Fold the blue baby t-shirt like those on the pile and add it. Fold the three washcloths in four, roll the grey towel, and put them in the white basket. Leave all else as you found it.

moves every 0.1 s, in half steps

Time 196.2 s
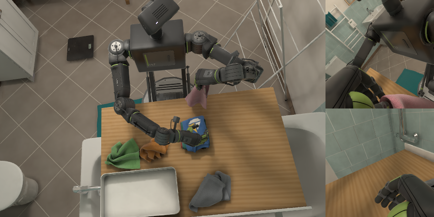C567 R510802341546564561579500439035t515522624i521571626m504572626r487573622l472575609e412794373 L513762385491599504592510462000t518458624i519441625m502451627r487452622l473451610e571774402

hold
hold
hold
L498498504498502499500
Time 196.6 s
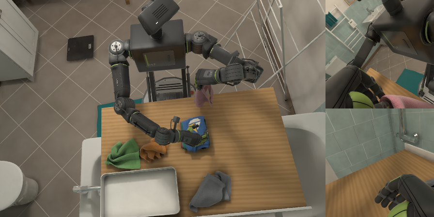C567 R510802341546564561579500439035t515522624i521571626m504572626r487573622l472575609e412794373 L514762385491599504592510462000t518458624i519441625m502451627r487452622l473451610e571774402

hold
L496496503500500500500
hold
hold
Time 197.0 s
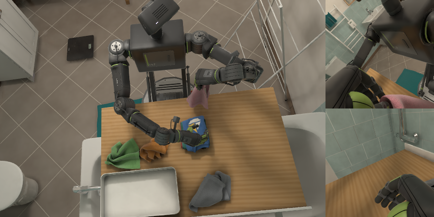C567 R510802341546564561579500439035t515522624i521571626m504572626r487573622l472575609e412794373 L513762385491599504592510462000t518458624i519441625m502451627r487452622l473451610e571774402

hold
hold
hold
hold
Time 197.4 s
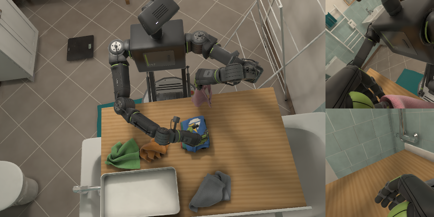C567 R510802341546564561579500439035t515522624i521571626m504572626r487573622l472575609e412794373 L513762385491599504592510462000t518458624i519441625m502451627r487452622l473451610e571774402

hold
hold
hold
hold
